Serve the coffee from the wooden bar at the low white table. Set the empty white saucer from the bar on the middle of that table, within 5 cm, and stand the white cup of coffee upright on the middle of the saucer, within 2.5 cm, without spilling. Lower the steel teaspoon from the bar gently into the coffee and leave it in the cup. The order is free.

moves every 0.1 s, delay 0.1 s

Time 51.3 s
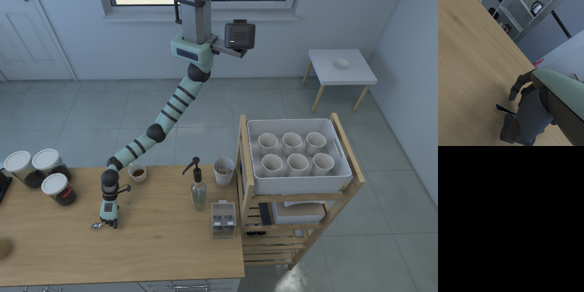C551 R374814386484599496511498401014t516526608i523566610m505544575r489540566l473537560e420758480

R500508500
R500505500
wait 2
Rt500502501i500499501
Rt500505501i500496501
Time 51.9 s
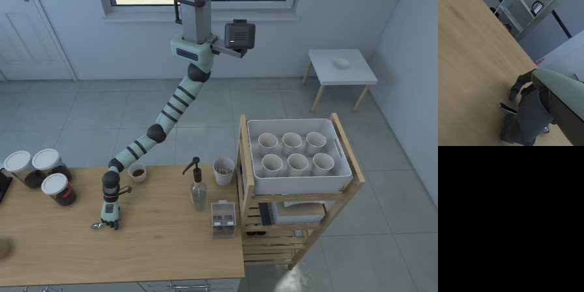C551 R374816386483599496511498401013t516526608i523565609m505544574r489540566l473538560e420758480

hold
Ri500495500
Rt500502500i500495500
Ri500495500
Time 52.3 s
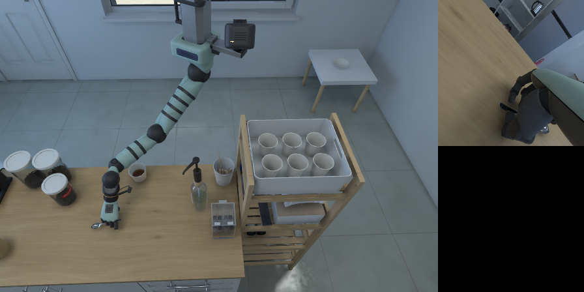C551 R374816386483599496511498401006t516531608i522560609m505544574r489540566l473538560e420758480

Rt500502500i500496500
R501502501t500503500i500496500
Rt500503501i500496501
Rt500504501i500496501
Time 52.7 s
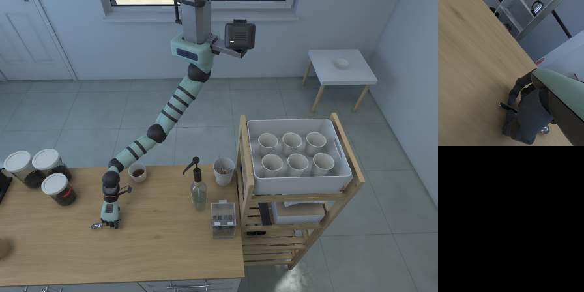C551 R374816386483599496511498401000t516534608i522555609m505544574r489540566l473538560e420758480

Rt500504500i500496500
Rt500504500i500496500
Rt500502499i500498499
Rt501506497i500494496m500500497r500500498l500500498
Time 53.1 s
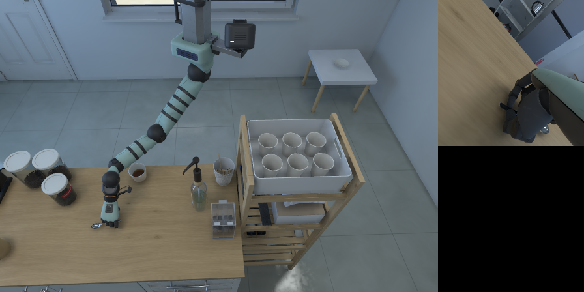C551 R374816386483599496511498401000t515535609i521553610m505544574r489540566l473538560e420758480

Rt501511494i499490493r500500497
Rt502511494i499489493m500500497l500500497
Rt502512494m500500497r500500497
Rm500500497r500500497l500500498
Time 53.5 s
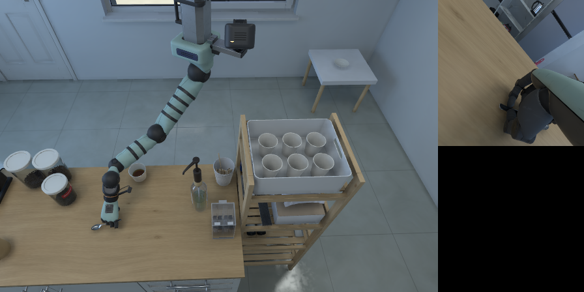C551 R374816386483599496511498401000t515535608i521553609m505544570r489540563l473538557e420758480

Rm500500497l500500498
Rm500500497r500500497l500500498
hold
Rm500500497r500501497l500501498
R500498501
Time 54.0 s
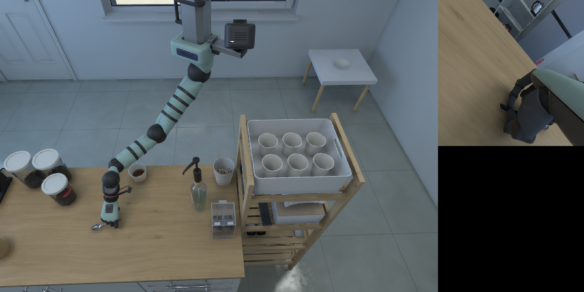C551 R374816386483599496511497401000t515535608i521553609m505544566r489540558l473538554e420758480

R500492501
R500483500t502510495i499490493m500501498r500501499l500501498
R499475499t502506497i499493496r500501499
R496468495t502505498i499494497r500501499
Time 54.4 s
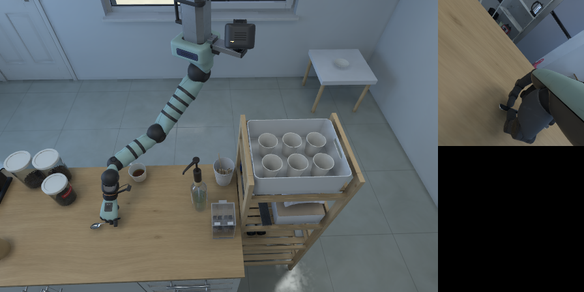C551 R374809386483599496511498401000t515535608i521553610m505545563r488542557l472539552e419757480

R494464492500500499500r500501499l500501499
R494469493i500494496r500501499
R496480496
R499491498
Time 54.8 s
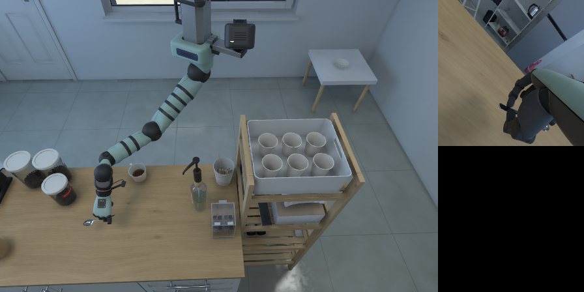C551 R372797383484599496511498401000t515535609i521553610m505545563r488543556l472540551e415750477

hold
R500499500
hold
B500501500
B499506496
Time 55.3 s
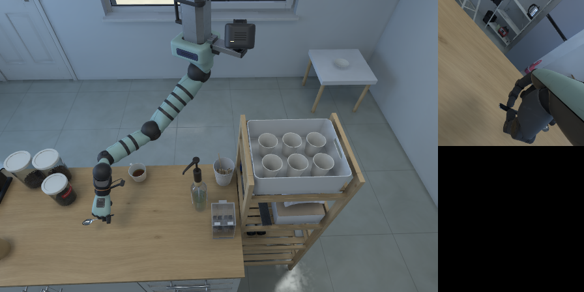C551 R372796383484599496511498401000t515535609i521552610m505545563r488543556l472540551e415749476

B497515488
R500501502500501500500 B496526479
B494537471
B493546464
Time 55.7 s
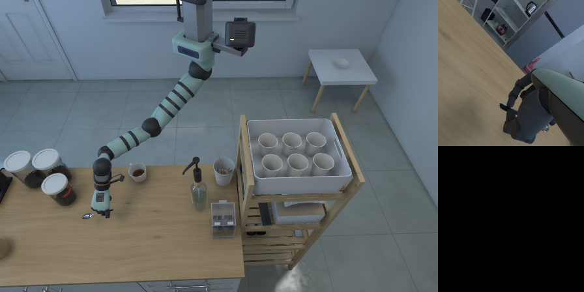C551 R367795396484599497505498400000t515535609i521553610m505545563r488543556l472540551e416749490

B492553459
B492558455
B492562452
B491564450
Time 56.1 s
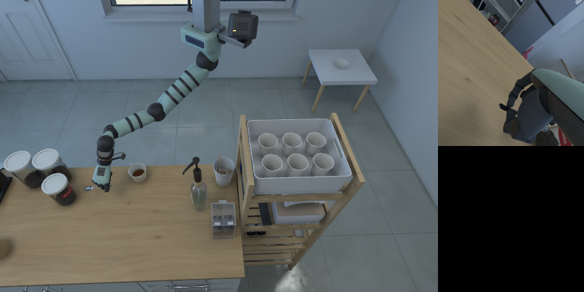C551 R359796434484599499492498400000t515535609i521552610m505545563r488543556l472540551e419749522

B491564450
B491562452
B492557455
B493551459
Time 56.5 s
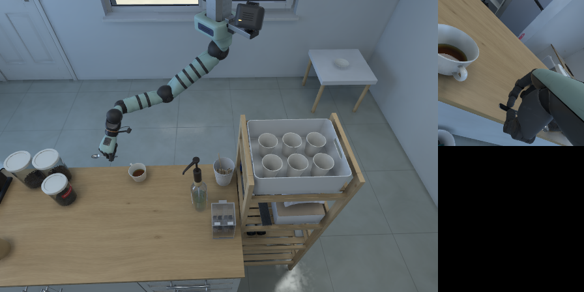C551 R356796479484599501477498403000t515535609i521552610m505545563r488543556l472540551e428749557

B494544465
B494535472
B496525480
B498515488
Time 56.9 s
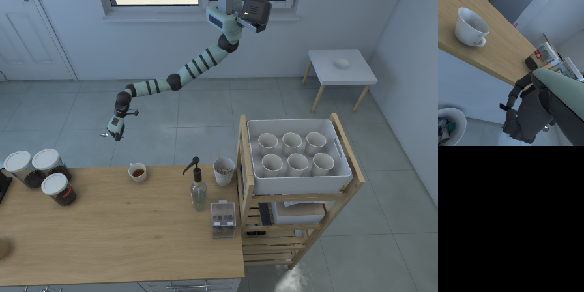C551 R357796509484599503467497405000t515535609i521552610m505545563r488543556l472540551e436749576

hold
hold
hold
hold
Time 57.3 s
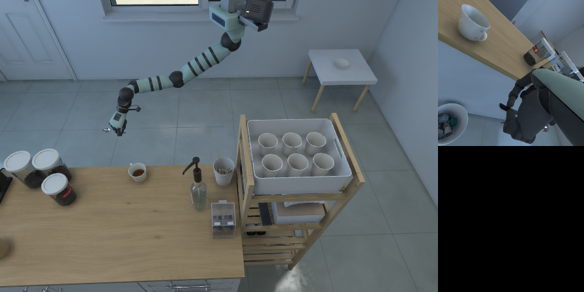C551 R357796512484599503466497406000t515535609i521552610m505545563r488543556l472540551e437749578

hold
hold
R501493494499502498500
R502485487497505496500
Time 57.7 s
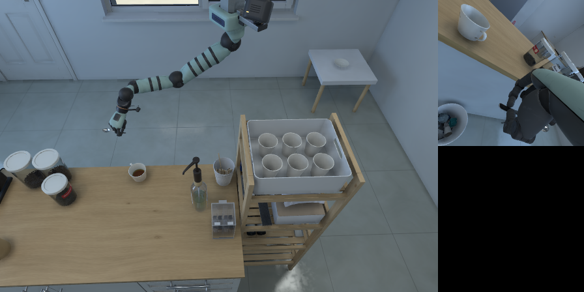C551 R357796512484599503466497406000t515535609i521552610m505545563r488543556l472540551e437749578

R504478479495508494500
R508477473494511492500
R512477468493512491500
R515479466492512490500
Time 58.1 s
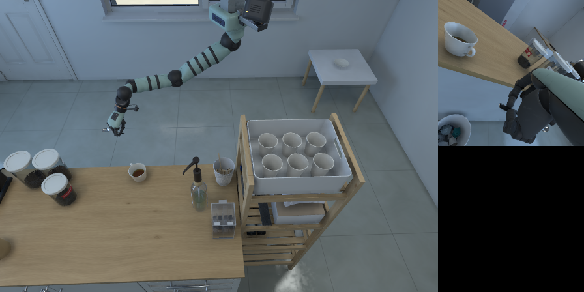C551 R361786502495600496453495412000t515535609i521552610m505545563r488543556l472540551e436744572

R517482465492512490500t502507497i499493495
R519485464492513490500t502508496i499492494
R521486463492513490500t502509496i499491493
R522488464492512491500t503510495i499490492
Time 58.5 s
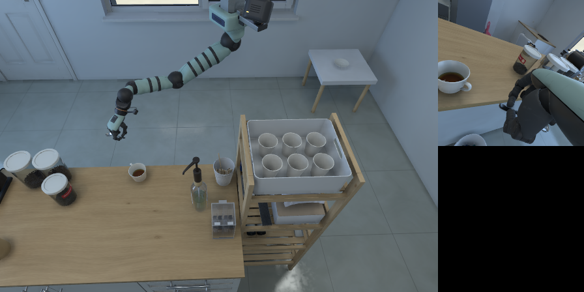C551 R368779487507599486438493422000t515535609i521552610m505545563r488543556l472540551e438742566

R522489463492512491500t503512495i499489492
R523492463492512490500t503512494i499488492
R524492462492513490500
R525493462493513491500t503511494i499489492
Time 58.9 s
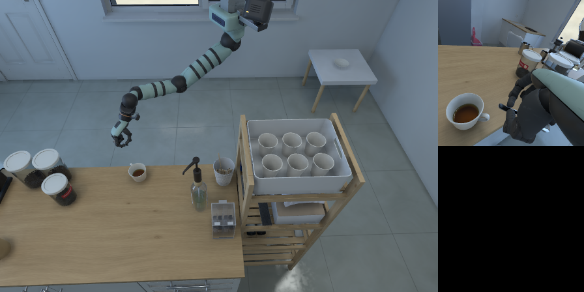C551 R380773468519593470422496438000t515535609i521552610m505545563r488543556l472540551e445744556

R526493462493512491500t503510495i499491493
R526494462492512491500t503509495i500492494
R525495464492512491500t503510495i499491494
R524496467493511492500t502507497i499494496
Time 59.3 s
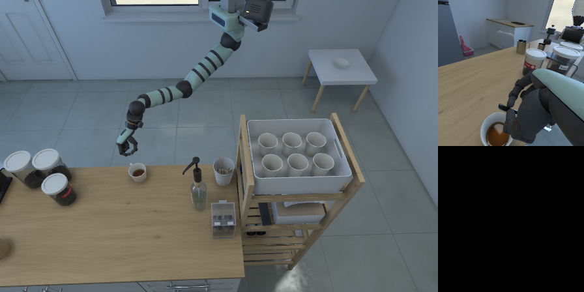C551 R391770451525586455411502454000t515535609i521552609m505545563r488543556l472540551e453746548

R517497476495508494500t502505498i500496498r500500501
R511499484497505496500m500500501l500499501
R505499492499503498500m500500502r500499502l500499502
Rt501505497
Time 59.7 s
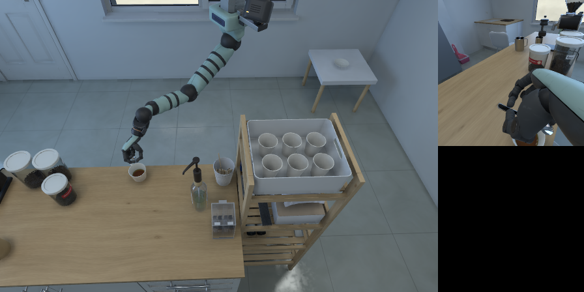C551 R398769441527580447407507464000t516535609i521552609m505545563r488543556l472540551e457746544

hold
hold
R500502500497499500500
R499504500493497500500
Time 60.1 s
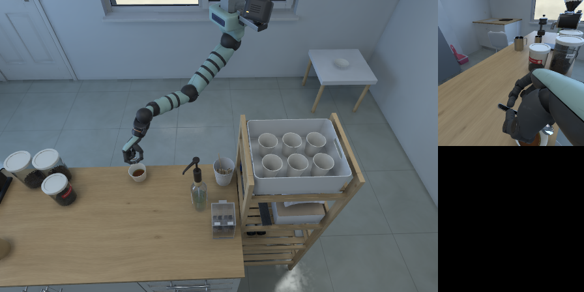C551 R399769441527580446407507464000t516535609i521552609m505545565r488542558l472539553e457747544

R498507502489496499500
R497510501487495498500m500499501r500500501
R499517500488496498500l500500501
R500522499491497499500m500499502r500500502
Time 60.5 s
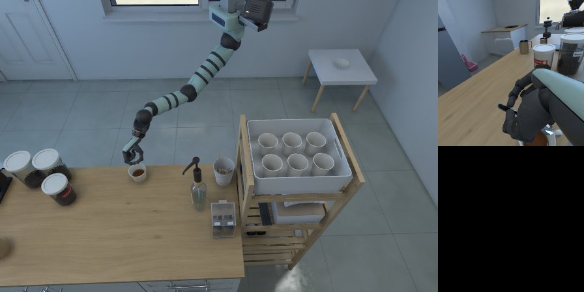C551 R398773440532570436409502458000t516535609i521552609m505544565r488542558l472539553e455751549

R502525498m500500502r500499502l500499501
R501522498l500499501
R502518498499500500500
R502516498m500500501
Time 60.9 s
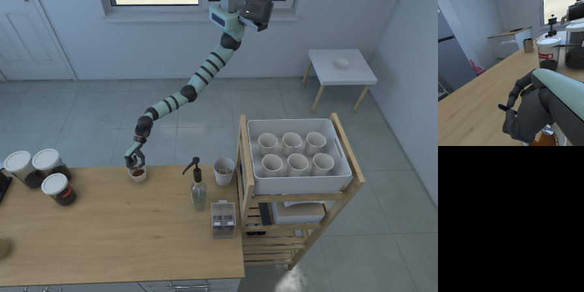C551 R399782439534566433410501456000t516535609i521552609m505544567r488541560l473539554e456753550

R501514498
R501512498
R502512498
R502513499
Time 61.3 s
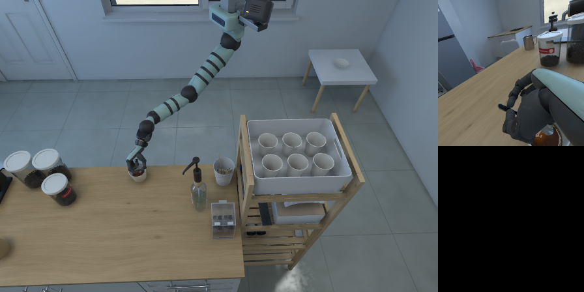C551 R399788439534565432410500456000t516535609i521552609m505544568r488541560l473538554e457753550

R501511498
R501510498
R501506499
hold
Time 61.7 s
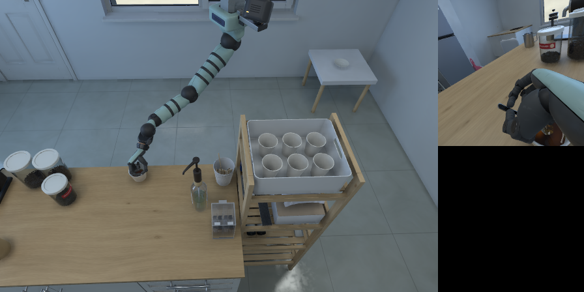C551 R400793438534565432410500456000t516535609i521552609m505544568r488541560l473538554e457753549

hold
hold
hold
Rt500503498i500498499
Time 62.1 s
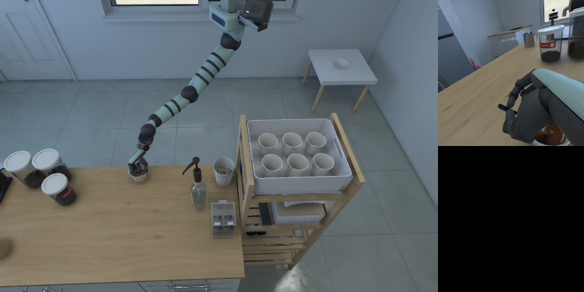C551 R400793438534565432410500456000t516535609i521552609m505544568r488541560l473538554e457753549

Rt501500500i500499500
Rt500499500i500501500
hold
Rt500498500i500502500
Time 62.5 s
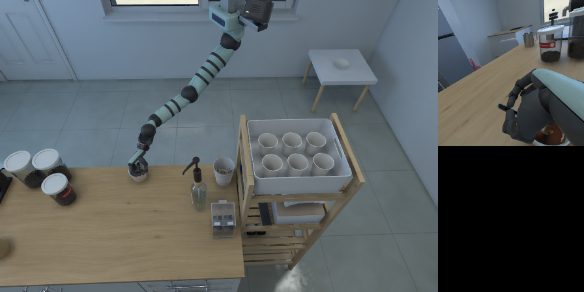C551 R400793438534566432410500456000t516534609i521552609m505544568r488541560l473538554e457753549

Rt500498500i500502500
Rt500495499i501508500m500500502r500500502l500500502
Rt500493500i501510500m500500504r500499504l500499503
Rt499493500i501510500m500500505r500499505l500499504
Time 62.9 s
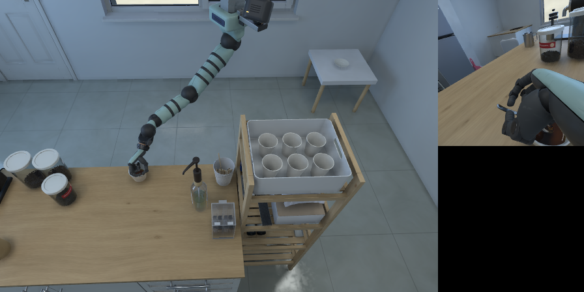C551 R400793438534566432410500456003t516532609i522555609m505544569r489541560l473538555e457753549

Rt500497500
Rt499500499m500500502r500500502l500500502
Rt500501499
Rt500501500
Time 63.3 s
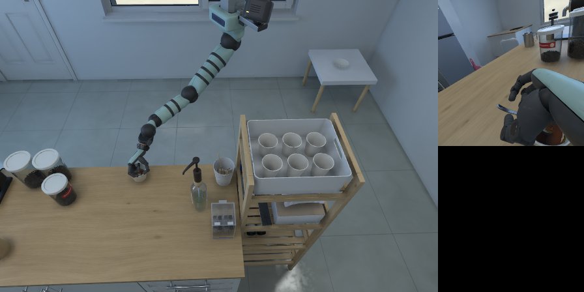C551 R400793438534566432410500456013t515527608i523565609m505544574r489540565l473538559e457753549

hold
hold
hold
R499497502
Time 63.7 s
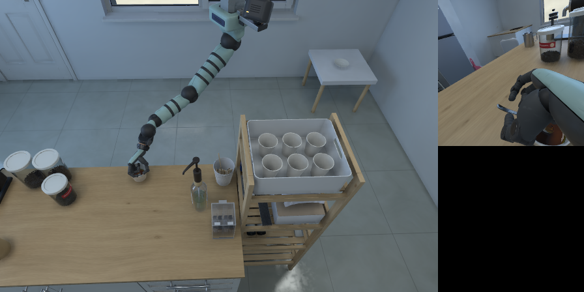C551 R400793438534566432410500456012t515527608i523565609m505544574r489540566l473538559e457753549

R497492506
R494488510502501501500
R493487514505501503500
R492488515508501505500
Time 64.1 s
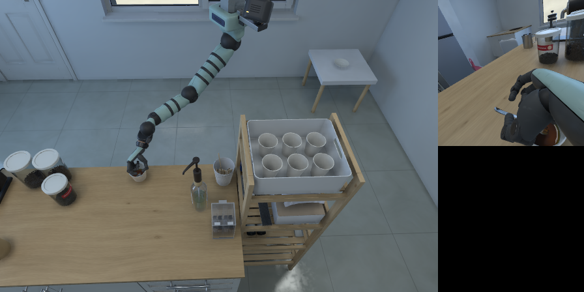C551 R398790441533567433410500457012t516527608i523565609m505544574r489540566l473538559e457755551

R491491516511502506500
R491493515512502508500
R491495515513502509500
R492496515513502508500
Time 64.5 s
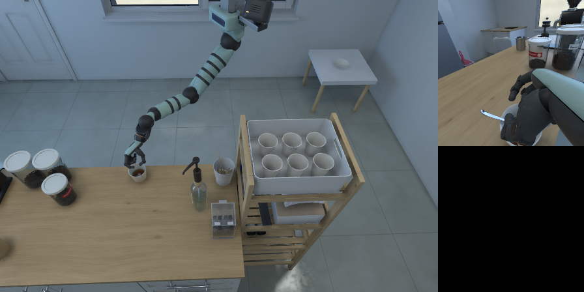C551 R393786449522580445409497459012t516527608i523565609m505544574r489540566l473538559e459758552

R493496513512502507500
R494497510510502506500
R496498507507501504500
R498498504504501503500
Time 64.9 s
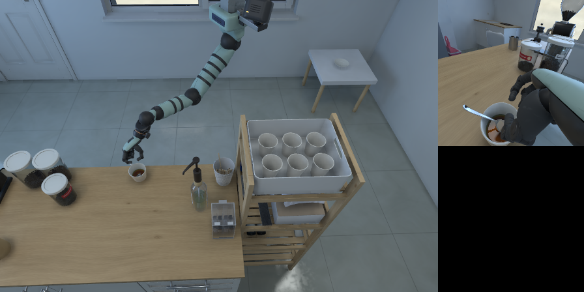C551 R390785455513590458408495461012t516527608i523565609m505544574r489540566l473538559e462758550

R499499502
R501501501501500500500
hold
hold
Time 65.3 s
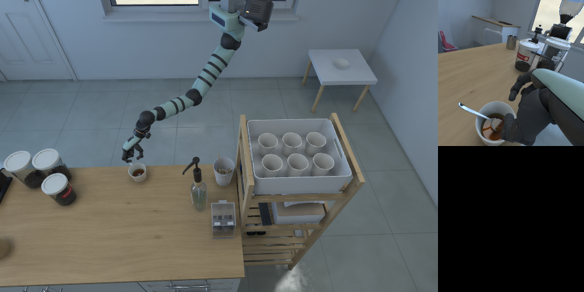C551 R390785456511591461408494461012t516527608i523565609m505544574r489540566l473538559e462758549

hold
Ri500501501
Rt500497504i500505506m500500505r500500501
Rt499487512i501517514m500502520r500498513l501498506
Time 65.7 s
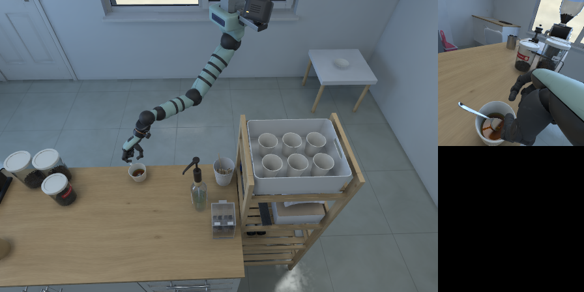C551 R390785456511591461408494461012t516527609i523566610m505544574r489540566l473538559e462758549

Rt499475515i502531515m500523542r500510539l500501527
Rt500468511i503530509m500555545r497546554l496525547
Rt501473503i502523500m500553530r495564542l489555541
Rt501484499i501510498m500537509r496549519l488559518
